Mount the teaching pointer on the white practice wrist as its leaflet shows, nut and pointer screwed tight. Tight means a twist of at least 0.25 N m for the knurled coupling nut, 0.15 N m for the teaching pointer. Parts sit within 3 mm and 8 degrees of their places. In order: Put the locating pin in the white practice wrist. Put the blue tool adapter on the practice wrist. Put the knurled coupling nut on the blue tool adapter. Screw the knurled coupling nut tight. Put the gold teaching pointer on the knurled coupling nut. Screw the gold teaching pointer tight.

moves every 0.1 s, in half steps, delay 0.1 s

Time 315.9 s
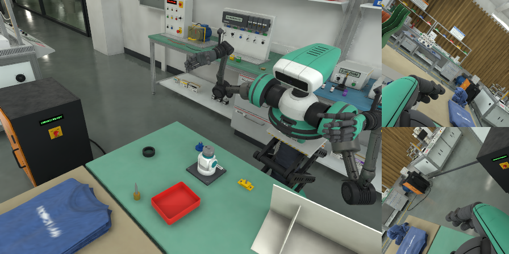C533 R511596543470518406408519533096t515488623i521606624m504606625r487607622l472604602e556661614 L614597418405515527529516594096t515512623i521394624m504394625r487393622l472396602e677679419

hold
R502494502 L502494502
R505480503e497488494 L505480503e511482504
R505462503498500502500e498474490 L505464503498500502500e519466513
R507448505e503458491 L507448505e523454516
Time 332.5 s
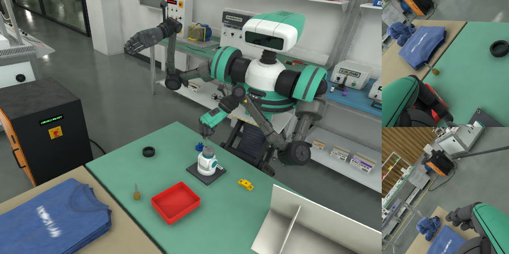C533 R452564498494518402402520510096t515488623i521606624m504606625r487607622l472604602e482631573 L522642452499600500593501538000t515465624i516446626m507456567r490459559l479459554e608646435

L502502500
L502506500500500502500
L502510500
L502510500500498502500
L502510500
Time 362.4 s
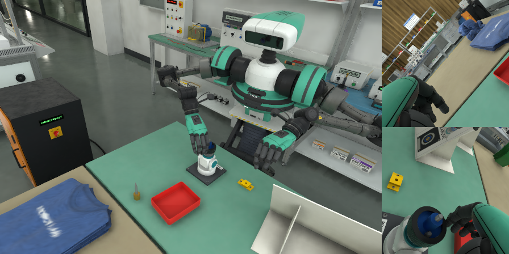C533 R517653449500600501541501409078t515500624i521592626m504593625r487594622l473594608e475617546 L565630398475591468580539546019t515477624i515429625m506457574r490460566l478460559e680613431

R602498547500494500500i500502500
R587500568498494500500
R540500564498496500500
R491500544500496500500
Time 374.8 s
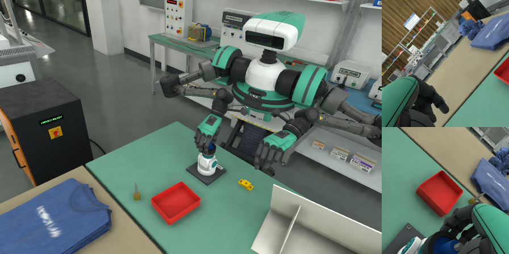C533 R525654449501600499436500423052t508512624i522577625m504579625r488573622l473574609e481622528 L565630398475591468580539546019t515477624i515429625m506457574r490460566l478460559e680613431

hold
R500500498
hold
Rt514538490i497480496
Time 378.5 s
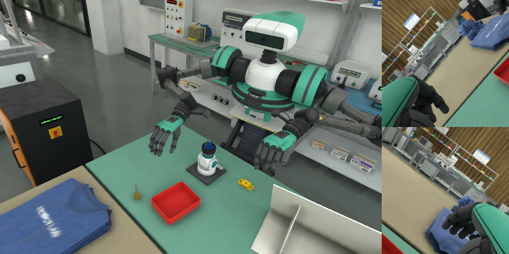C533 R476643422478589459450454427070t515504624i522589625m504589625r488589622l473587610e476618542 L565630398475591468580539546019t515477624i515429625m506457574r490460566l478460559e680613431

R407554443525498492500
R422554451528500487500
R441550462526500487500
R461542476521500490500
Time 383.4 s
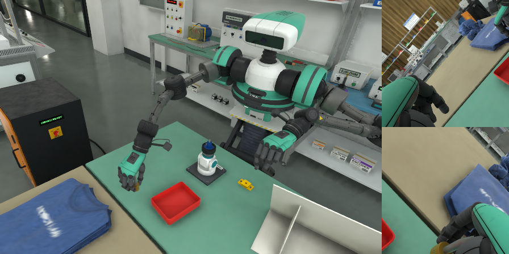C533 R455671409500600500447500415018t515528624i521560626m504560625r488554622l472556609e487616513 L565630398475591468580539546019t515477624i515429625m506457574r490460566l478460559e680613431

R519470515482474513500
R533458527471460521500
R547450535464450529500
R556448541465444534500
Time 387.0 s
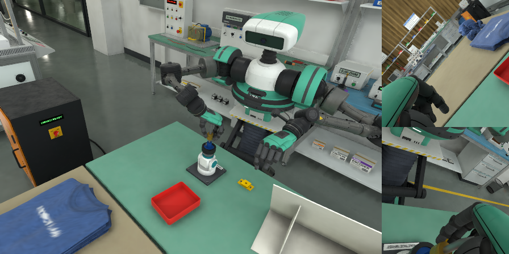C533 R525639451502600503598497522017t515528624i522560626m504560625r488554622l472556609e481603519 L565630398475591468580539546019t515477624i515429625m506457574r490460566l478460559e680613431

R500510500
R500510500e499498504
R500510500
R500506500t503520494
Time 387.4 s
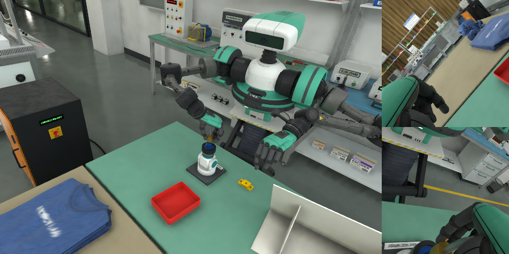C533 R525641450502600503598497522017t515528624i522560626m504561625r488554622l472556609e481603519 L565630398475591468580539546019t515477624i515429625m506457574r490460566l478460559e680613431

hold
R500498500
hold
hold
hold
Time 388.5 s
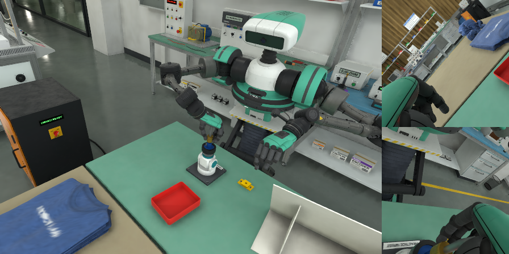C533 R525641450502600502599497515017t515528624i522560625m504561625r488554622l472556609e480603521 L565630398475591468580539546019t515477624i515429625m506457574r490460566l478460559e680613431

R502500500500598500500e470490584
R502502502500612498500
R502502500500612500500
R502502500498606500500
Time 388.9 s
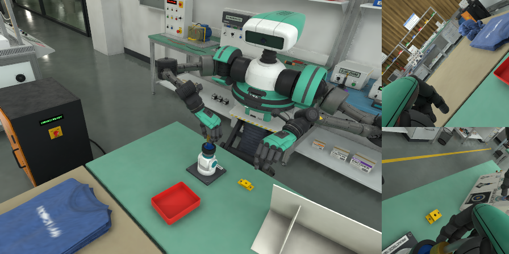C533 R525641450503600501583498444017t515528624i522560625m504560625r488554622l472556609e474601540 L565630398475591468580539546019t515477624i515429625m506457574r490460566l478460559e680613431

R502502500498598500500e494466548
R502502500498588500500
R502502500500576500500
R502502500500552500500
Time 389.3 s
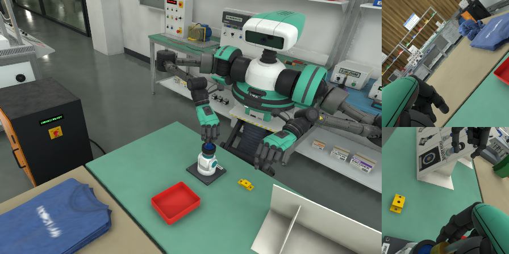C533 R525641450503600498537497407017t515528624i522560625m504560625r488554622l472556609e473596546 L565630398475591468580539546019t515477624i515429625m506457574r490460566l478460559e680613431

R502502500500524500500
hold
hold
R502502500502500502500t505518495i498487496m500495499
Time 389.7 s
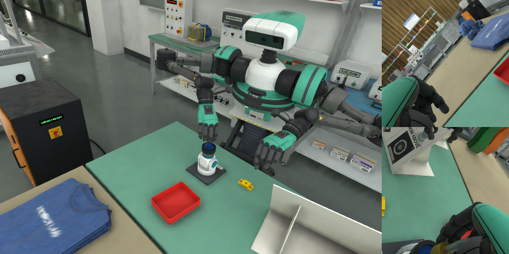C533 R525641450503600497515497401017t515528624i522559625m504561625r488554622l472556609e473595546 L565630398475591468580539546019t515477624i515429625m506457574r490460566l478460559e680613431

Rt502508498i499494498m500498499
R502502500503500504500t500499500i501500500m500500499
R500502502503500504500i501501500m500501500r500501500l500501500
R500500502503500504500t500499500i500502500m500502500r500502500l500502500
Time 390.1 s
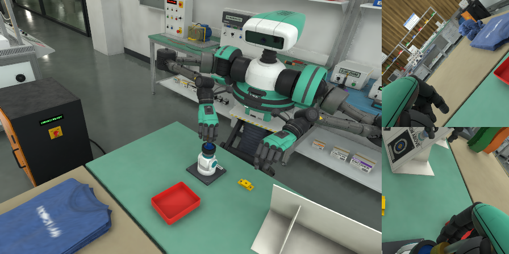C533 R525641449501600498515498401020t514526624i522560625m504561625r488554622l472556609e473594545 L565630398475591468580539546019t515477624i515429625m506457574r490460566l478460559e680613431

R507500503503500504500t500498500i500502500m500503500r500503500l500503500
R539500514502498502500t500496500i500503500m500504500r500505500l500505500
R568498527502496500500t500492500i500511500m500511500r500510499l500513500
R557498539500494500500t501491501i499514500m501513500r500516500l500519500
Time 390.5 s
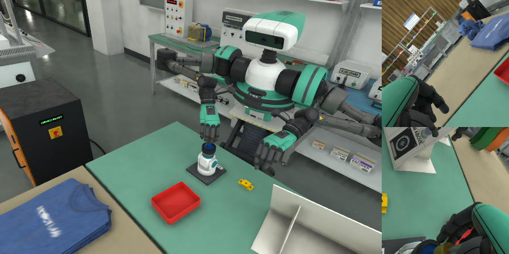C533 R528641450500600500515500401025t514524624i522563626m504566625r488558622l473560609e474594543 L565630398475591468580539546019t515477624i515429625m506457574r490460566l478460559e680613431

R526500544500494500500t501494501m500510500r501509498l500515500
R482498525500496500500t500498500m500504500r500511499l501509499
R456500502500496500500r500506500l501503500e497500531
R441502490500496500500m500499500r500502500l500501500e497500531
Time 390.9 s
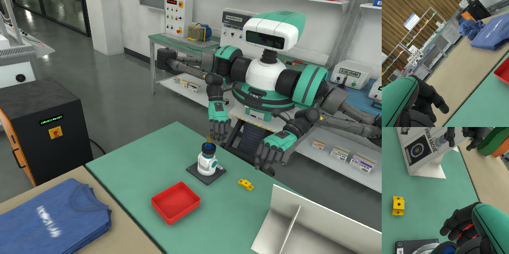C533 R534641457500600500519500402046t515516625i521577626m504578625r488576621l473580609e473594545 L565630398474591468580539546019t515477624i515429625m506457574r490460566l478460559e680613431

R432502485500498500500
R435500489502496500500r499493500l500499500
R439500490m499493499l500498500
R458500481500498500500m500494499r500499500
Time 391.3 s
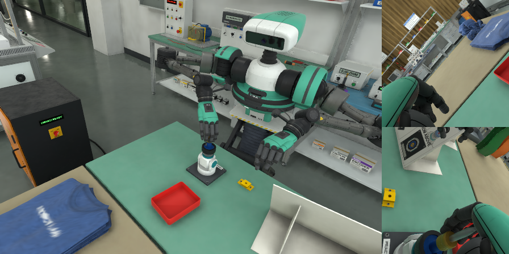C533 R523641454500600500523500403049t515517624i522581626m504580626r488578622l473581609e473595550 L565630398475591468580539546019t515477624i515429625m506457574r490460566l478460559e680613431

R489500471500496500500i499492499m500499500
R531498478500494500500
R564500497i500499500
R580500517498496500500i500501500m500501500
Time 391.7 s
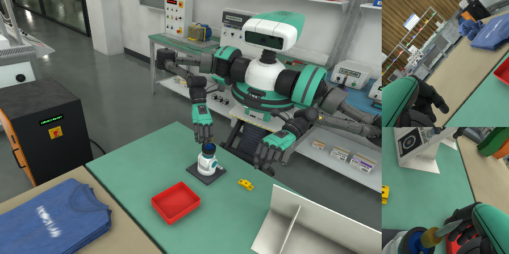C533 R520641450500600500526500403044t515517624i521576625m504576625r488577622l473579609e473595547 L565630398475591468580539546019t515477624i515429625m506457574r490460566l478460559e680613431

R577500531498496500500e503490483
R546500541500496500500e501488506
R511500541500494500500e497494531
R477500518e496506535
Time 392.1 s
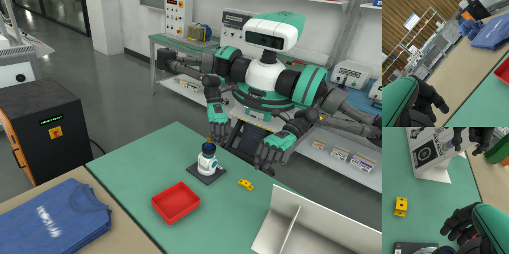C533 R535641457499600500529500404045t515517624i521577625m504577625r488577622l473579609e473593546 L565630398474591468580539546019t515477624i515429625m506457574r490460566l478460559e680613431

R455500496502494500500e498510523
R444500483502496500500e499506516
R436502481500498500500l499499500
R436502483500498498500r499493499
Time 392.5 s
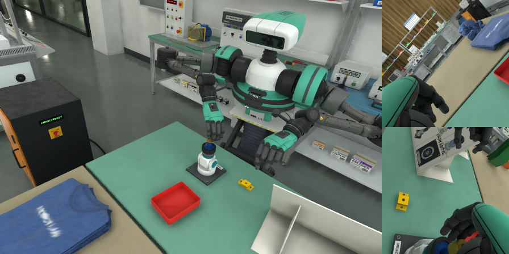C533 R527641456499600500533500406047t515517624i521577625m505580626r488581622l473580609e473595550 L566630398474591468580539546019t515477624i515429625m506457574r490460566l478460559e680613431

R440500484500496498500m499494499
R461498474500496500500m500494499r500499500
R491500469i498492500m500499500r500501500
R531500482500496502500
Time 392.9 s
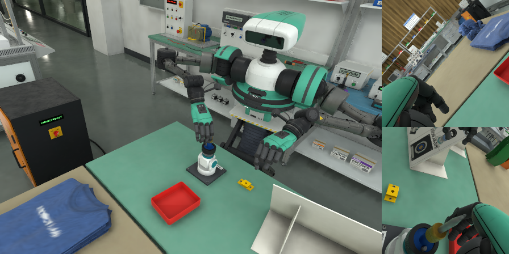C533 R518641452500600500536500407046t515517624i521579625m504577625r487576621l472579609e473596550 L565630398475591468580539546019t515477624i515429625m506457574r490460566l478460559e680613431

R564500505500496502500i500499500
R578498527498496500500
R572500540500496500500i501501500e500492498
R540500546500494500500i500501500e499492516
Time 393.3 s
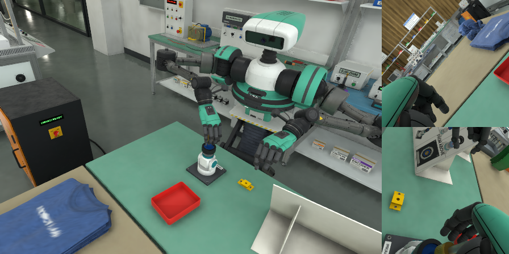C533 R528641452500600500538500408045t515517624i521576625m504577625r487577621l472579609e473595545 L565630398475591468580539546019t515477624i515429625m506457574r490460566l478460559e680613431

R507500541500494500500
R474500517500496498500
R458500489500496498500
R447500477502496500500
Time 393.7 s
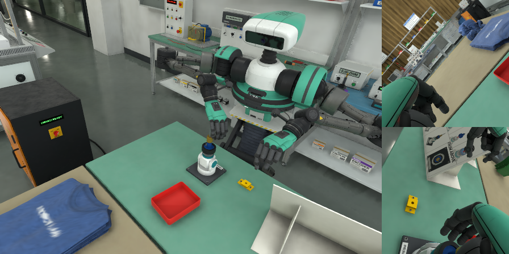C533 R531641459500600500542500409045t515517624i521577625m504577625r488579621l473580609e473595550 L565630398474591468580539546019t515477624i515429625m506457574r490460566l478460559e680613431

R438500472500496500500
R439502476500496500500r499493500
R441502476500498500500m499494499r500497500
R464500470500498500500r500499500
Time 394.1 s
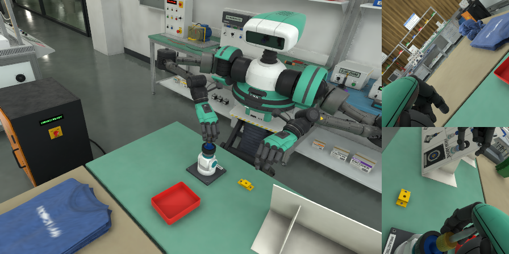C533 R521641453500600500546500411049t515517624i522583625m504579626r487577621l472579609e473597550 L565630398474591468580539546019t515477624i515429625m506457574r490460566l478460559e680613431

R494500467500496500500i499492500m500499500r500501500e502494467
R531500482500496502500i500497500
R549502502500496502500i500499500
R540502509i500501500
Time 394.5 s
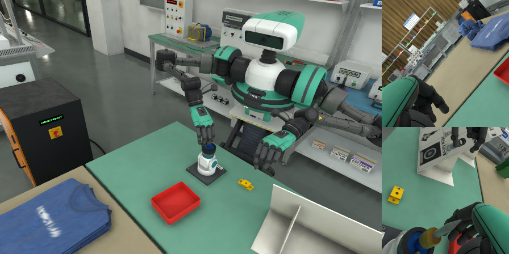C533 R520641449500600500548500412044t515517624i521576625m504576625r487577621l472579609e473596546 L565630398475591468580539546019t515477624i515429625m506457574r490460566l478460559e680613431

hold
hold
hold
R529496527500498498500
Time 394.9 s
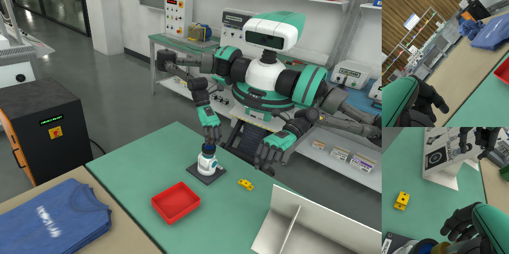C533 R525642450499600500549500413045t515517624i521577625m504577625r487577621l472579609e473595544 L565630398475591468580539546019t515477624i515429625m506457574r490460566l478460559e680613431

R554494554502496498500
R541494560500494498500
R504496546500494500500
R474500513
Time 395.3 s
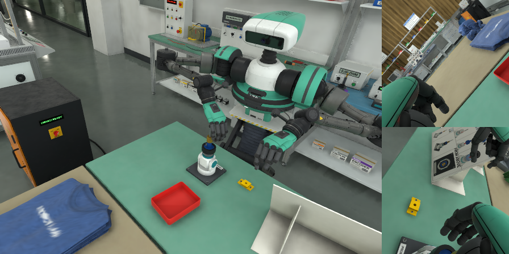C533 R532641458500600500551500414045t515517624i521577625m504577625r487577621l472579609e473596548 L565630398474591468580539546019t515477624i515429625m506457574r490460566l478460559e680613431

R458502483502496500500e500496502
R450502468500494500500
R441500464500496500500
R440502468500498500500r499492500
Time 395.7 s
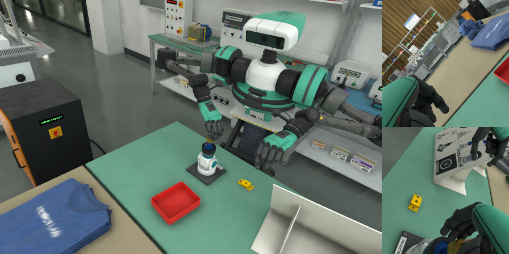C533 R527641457500600500555500417046t515517624i521577625m505578626r488583622l472579609e473596551 L566630398474591468580539546019t515477624i515429625m506457574r490460566l478460559e680613431

R444502471500498500500r500497500
R468502467500498500500i499494500m499494499r500499500
R498500468500496500500i499491500m500499500r500501500
R537498492500496500500
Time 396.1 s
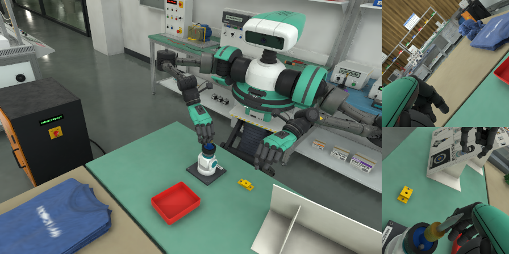C533 R517641451501600500557500418046t515517624i521579626m504576625r487576622l472579609e473597547 L565630398475591468580539546019t515477624i515429625m506457574r490460566l478460559e680613431

R561498522500496500500i500499500m500501500
R569500547500496500500i500501500e499488516
R559500557500496500500e498490525
R530500554500494500500
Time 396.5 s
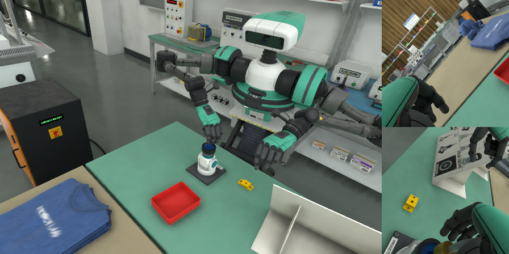C533 R527641453501600500560500420044t515517624i521576626m504576625r487577622l472579609e473596546 L565630398475591468580539546019t515477624i515429625m506457574r490460566l478460559e680613431

R497500541500494500500
R471500507500494500500
R460500479
R455500463500496500500
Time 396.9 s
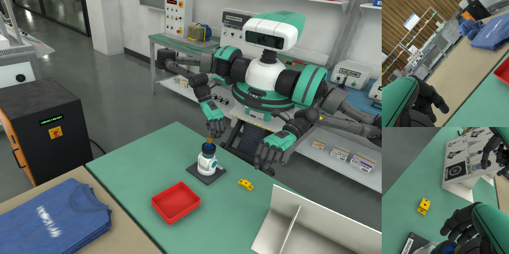C533 R529641461500600500563500422045t515517624i521576626m504577625r488578622l472580609e473596552 L565630398475591468580539546019t515477624i515429625m506457574r490460566l478460559e680613431

R446502459500498500500
R444502461500498500500r499492499
R449502462500498500500m499493499
R471500462500496500500m500494499r500499500e503494471
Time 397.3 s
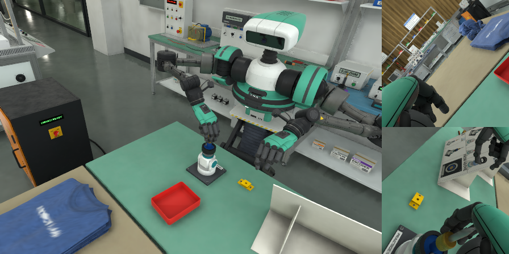C533 R521641453501600500566500425050t515517624i522582626m504581626r487577622l472579609e473598548 L565630398474591468580539546019t515477624i515429625m506457574r490460566l478460559e680613431

R503500469500496500500i499491499m500499500r500501500e504492467
R536498496498496500500i500497499
R558500529500496500500
R562500554500496500500i500501500
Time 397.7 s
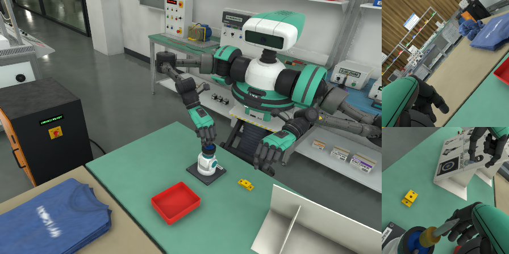C533 R522641449501600500568500427044t515517624i521575625m504576625r487577621l472579609e473597543 L565630398475591468580539546019t515477624i515429625m506457574r490460566l478460559e680613431

R554500564500496500500
R522500557500496500500
R491500540500494500500
R470500505500494500500
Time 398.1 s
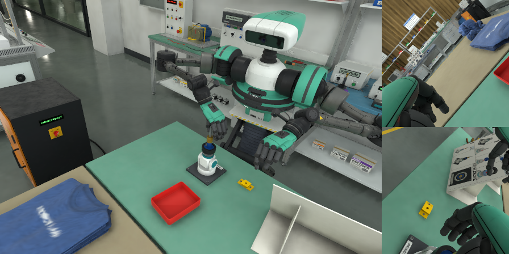C533 R530641460501600500570500429045t515517624i521576625m504576625r487577621l472579609e473597549 L565630398474591468580539546019t515477624i515429625m506457574r490460566l478460559e680613431

R465500474502494500500e500498486
R458500457500496500500e501494473
R451500452500498500500
R450500456500498500500r499493500
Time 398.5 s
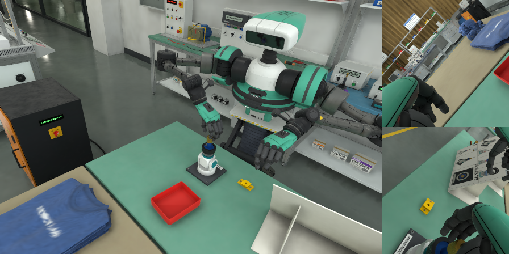C533 R524641456501600500574500433047t515517624i521576625m505581626r488581622l472579609e473597547 L566630398474591468580539546019t515477624i515429625m506457574r490460566l478460559e680612431

R454502459500498500500m499493499
R475500460498498500500i499495500m500495499r500499500
R504500467500496500500i499491500m500499500r500501500
R535500494500494500500
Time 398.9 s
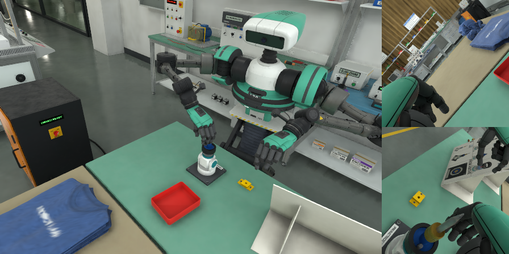C533 R517641449501600500575499434046t515517624i521579625m504576625r487576622l472579609e474598542 L565630398475591468580539546019t515477624i515429625m506457574r490460566l478460559e680613431

R548502520i500499500m500501500
R534500522i500501500
R512500512
R500500502
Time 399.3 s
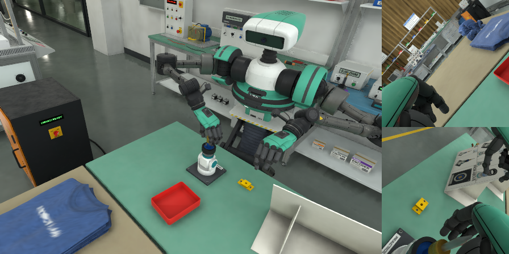C533 R525641450501600500577500436045t515517624i521576625m504577625r487577622l472579609e474598541 L565630398474591468580539546019t515477624i515429625m506457574r490460566l478460559e680613431

R500500500500498500500
hold
hold
R500500500
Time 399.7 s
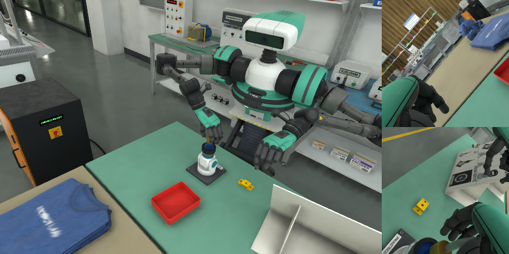C533 R525641450501600500577500437045t515517624i521577625m504577625r487577622l472579609e474598541 L565630398475591468580539546019t515477624i515429625m506457574r490460566l478460559e680613431

hold
R511500518
R531500551e494490538
R530498568
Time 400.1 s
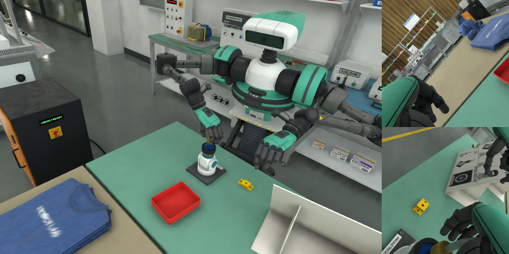C533 R525642451501600500578500437045t515517624i521577625m504577625r487577622l472579609e474599541 L565630398475591468580539546019t515477624i515429625m506457574r490460566l478460559e680613431

R506498558
R480498524
R467500485502498500500
R465502459
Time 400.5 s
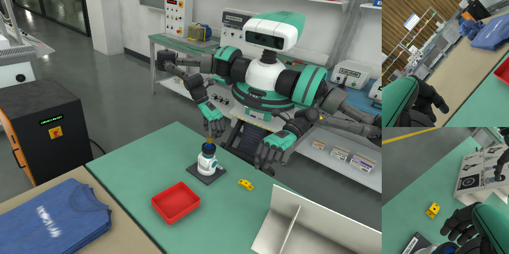C533 R528641462501600500577499437045t515517624i521577625m504577625r487577622l472579609e473598551 L565630398474591468580539546019t515477624i515429625m506457574r490460566l478460559e680613431

R461500450
R457502453500500500500r499493500
R454500455r500495500
R467500459498500502500m500493499r500499500e505496469
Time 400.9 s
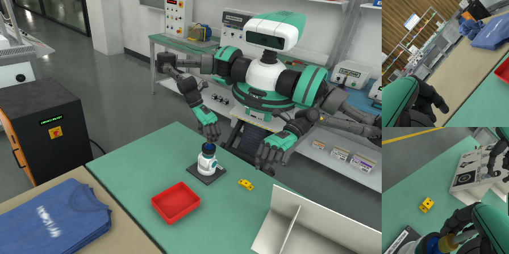C533 R521641453501600501579500439049t515517624i522579626m504582626r487578622l472579609e473599544 L565630398474591468580539546019t515477624i515429625m506457574r490460566l478460559e680613431

R493500461i498492500m500498500e506492466
R526500483i499493499
R548500520500498500500i500498500
R554500554i500501500
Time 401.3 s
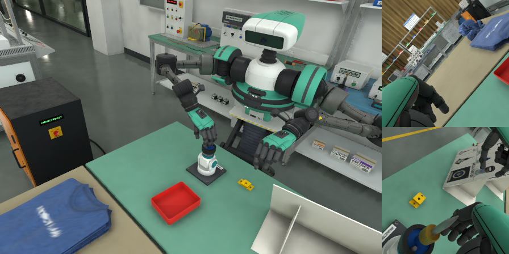C533 R519642447500600501579500439045t515517624i521576625m504576625r487577622l472579609e474598538 L565630398475591468580539546019t515477624i515429625m506457574r490460566l478460559e680613431

R551498570
R530498568
R501500553e496492549
R477500520e499498527
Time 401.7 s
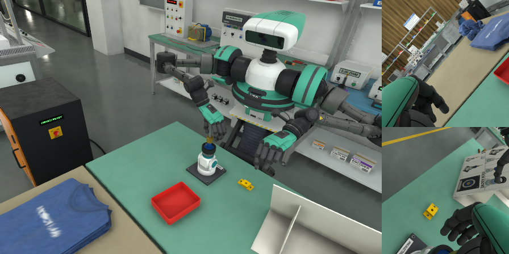C533 R529641460500600500579500439045t515517624i521577625m504576625r487577622l472579609e473598549 L565630398474591468580539546019t515477624i515429625m506457574r490460566l478460559e680613431

R469500483e500498498
R467502459e501504471
R462500448e502498467
R457502451r498493499e503504469
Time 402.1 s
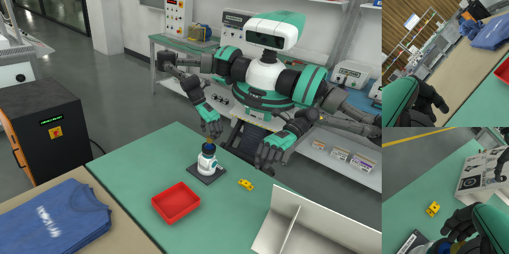C533 R525641458500600500580500440045t515517624i521577625m504576625r489583622l472579609e473598548 L565630398474591468580539546019t515477624i515429625m506457574r490460566l478460559e680613431

R453498453
R468500459m500493499r500499500
R493500463i499491499m500498499
R523502482i500494500r501501500
